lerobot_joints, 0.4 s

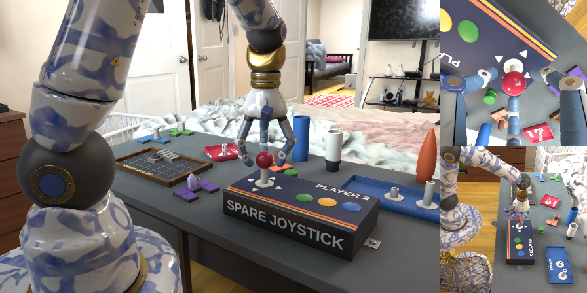R joints 67 18 47 113 -16 55 -86, 411 -179 122, 0 1 -100, 29 96 1, 55, tips 0 -35 147, 30 18 147, -31 17 146. Torso joints 510. Base. Camera -249 -310 367, 90 31 -31, 32 -95 -4
{"j1.pos": 67.2, "j2.pos": 18.3, "j3.pos": 46.8, "j4.pos": 113.3, "j5.pos": -15.8, "j6.pos": 55.2, "j7.pos": -85.9, "grip.pos": 38, "thumb_x.pos": 0.0, "thumb_y.pos": -35.2, "thumb_z.pos": 146.7, "index_x.pos": 30.4, "index_y.pos": 18.0, "index_z.pos": 146.6, "middle_x.pos": -30.7, "middle_y.pos": 17.5, "middle_z.pos": 146.3, "t1.pos": 510.2, "forward.pos": 0.0, "left.pos": 0.0, "turn_left.pos": 0.0}

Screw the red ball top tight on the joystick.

{"j1.pos": 72.3, "j2.pos": 20.7, "j3.pos": 53.8, "j4.pos": 113.1, "j5.pos": -19.9, "j6.pos": 56.4, "j7.pos": -119.9, "grip.pos": 39, "thumb_x.pos": 0.0, "thumb_y.pos": -34.9, "thumb_z.pos": 146.7, "index_x.pos": 31.2, "index_y.pos": 17.7, "index_z.pos": 146.5, "middle_x.pos": -30.8, "middle_y.pos": 17.5, "middle_z.pos": 146.2, "t1.pos": 510.3, "forward.pos": 0.0, "left.pos": 0.2, "turn_left.pos": 0.0}
